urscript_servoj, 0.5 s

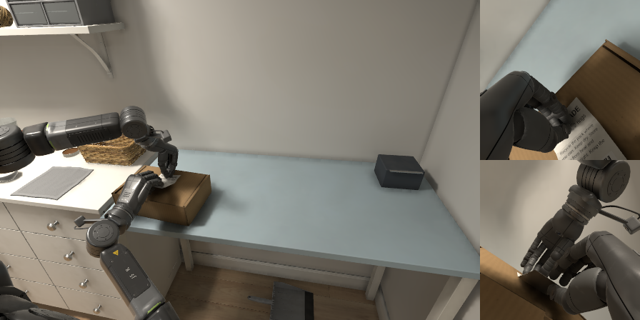R joints 35 9 -53 115 -55 -64 58, 553 -5 105, 88 -3 -47, 47 3 88, 5, tips 15 36 124, 22 56 125, 4 56 124, -13 53 120, -27 53 109. L joints 104 9 -91 63 76 -72 45, 642 -8 89, -16 3 -99, -96 21 16, 0, tips 14 -39 124, 21 -49 124, 4 -49 125, -12 -50 122, -28 -90 109. Torso joints 186. Base. Camera 9 -476 567, 82 28 -50, 30 -95 -4
servoj([0.6117, 0.1599, -0.9300, 2.0005, -0.9616, -1.1234, 1.0186]) # right
rq_move(243) # right
set_thumb([0.015, 0.036, 0.124]) # right
set_index([0.022, 0.056, 0.125]) # right
set_middle([0.004, 0.056, 0.124]) # right
set_ring([-0.013, 0.053, 0.120]) # right
set_little([-0.027, 0.053, 0.109]) # right
servoj([1.8223, 0.1595, -1.5924, 1.1029, 1.3236, -1.2500, 0.7793]) # left
rq_move(255) # left
set_thumb([0.014, -0.039, 0.124]) # left
set_index([0.021, -0.049, 0.124]) # left
set_middle([0.004, -0.049, 0.125]) # left
set_ring([-0.012, -0.050, 0.122]) # left
set_little([-0.028, -0.090, 0.109]) # left
set_torso([0.186])
set_base([0.000, 0.000, 0.0000])

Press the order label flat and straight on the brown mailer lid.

servoj([0.5747, 0.1720, -0.9676, 2.0715, -0.9938, -1.1697, 0.9996]) # right
rq_move(208) # right
set_thumb([0.015, 0.028, 0.124]) # right
set_index([0.021, 0.062, 0.125]) # right
set_middle([0.004, 0.061, 0.125]) # right
set_ring([-0.013, 0.062, 0.122]) # right
set_little([-0.027, 0.063, 0.109]) # right
servoj([1.8128, 0.1598, -1.5984, 1.1070, 1.3234, -1.2498, 0.7817]) # left
set_thumb([0.015, -0.045, 0.122]) # left
set_ring([-0.012, -0.051, 0.122]) # left
set_little([-0.027, -0.090, 0.109]) # left
set_base([0.000, 0.000, 0.0001])
